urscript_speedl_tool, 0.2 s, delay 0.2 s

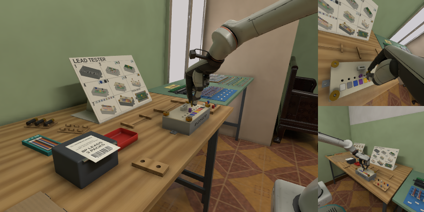R 149 214 760, -3 100 7, -32 -8 95, 0, tips 21 51 176, 23 79 178, 9 64 89, -14 61 80, -31 59 72. Base. Camera 317, 1 31 95, 100 -2 0

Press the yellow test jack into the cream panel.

speedl(in_tool([0.002, -0.002, 0.002, 0.01, 0.01, 0.01]), a=5)
rq_move(255)
set_thumb([0.000, 0.000, 0.000])
set_index([0.000, 0.000, 0.000])
set_middle([0.000, 0.000, 0.000])
set_ring([0.000, 0.000, 0.000])
set_little([0.000, 0.000, 0.000])
set_base([0.000, 0.000, 0.00])
